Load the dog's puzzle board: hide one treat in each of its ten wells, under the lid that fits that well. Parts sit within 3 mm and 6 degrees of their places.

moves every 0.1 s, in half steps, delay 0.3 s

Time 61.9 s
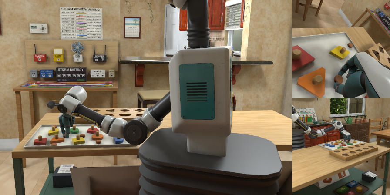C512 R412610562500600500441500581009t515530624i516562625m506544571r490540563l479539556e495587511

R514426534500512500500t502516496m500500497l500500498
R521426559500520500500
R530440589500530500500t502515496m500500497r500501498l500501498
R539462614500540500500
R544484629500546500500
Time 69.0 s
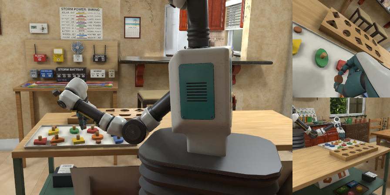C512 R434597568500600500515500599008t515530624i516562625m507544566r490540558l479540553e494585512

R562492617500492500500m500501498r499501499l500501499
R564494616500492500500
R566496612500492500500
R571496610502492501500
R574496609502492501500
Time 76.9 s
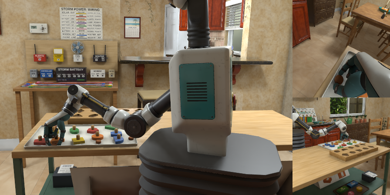C512 R407610534508593463403499477012t516527624i515564626m506544574r490540566l479539559e495584525

R502494496t500515495i502487495
R502482496t500515496m500500497r500500497l501500497
R501460503500502500500t500512497i501490497m500500497r500500497l500500498
R501438513500506500500t501507499i501494499m500500497l500500498
R503426534500514500500t501505499i501496499m500500497r500500497l500500498
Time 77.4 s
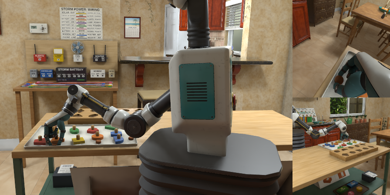C512 R407609534508593463403500477009t515529624i516561625m506544572r490540563l479540557e495584525

R505424561500524500500m500500497r500500497l500501498
R508442590500534500500m500500497r500501498l500501498
R508464614500544500500m500500497
R511486628501550498500
R511494635501554498500r499501499
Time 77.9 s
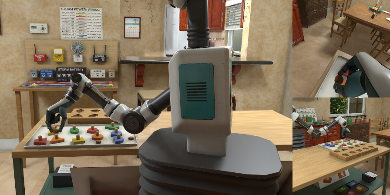C512 R408594545503593462400499492010t515529624i516563625m506544567r490540559l479540554e495581532

R510496632500552500500t500506499i500494499l500500499
R509496634502554501500t501508498i501492498r500501499l500501499
R510496632502552501500t501509498i501490498m500501499r500501498l500501498
R510496632502554501500t501510497i501489496m500501498
R510496632502554501500t501512497i501488496
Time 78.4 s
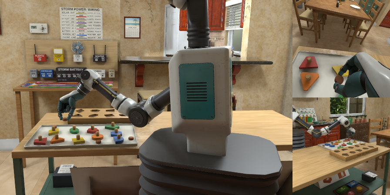C512 R409593578487593464406501534010t515529624i515563625m506544565r490542558l478541553e501578547

R508496631502554501500t501513496i502487495r500501499
R507498622502550501500i502488496
R507506607502544501500
R505512580503534499500
R505514556503524499500
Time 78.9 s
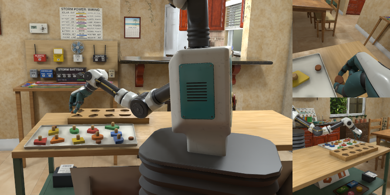C512 R411593611473592473430500571009t516529624i515562625m506545563r490543556l478542551e500569556

R503508529502514501500
R502504510
Rt501509498i501492498
Rt501505499i501496499
Rm500500501r500500501
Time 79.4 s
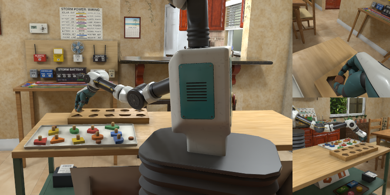C512 R412596624468592479444500583009t516529624i515562625m506545563r490543556l478542551e498563558

Rr500499501l501500501
Rm500500502
R501504498
R499518497
R499526497t500503499i500497499
R500526496t500501500i500499500m500500499
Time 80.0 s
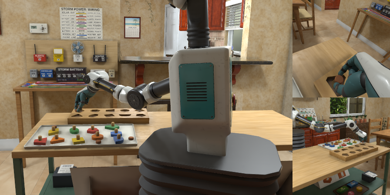C512 R411596624469593479444500583010t516529624i516563625m507545565r490542557l479542552e498563558

R502518496t500498500i500502500
R502508496t500496500i500504500
R503500497t500496500i500504500
hold
Rt500497500i500503500
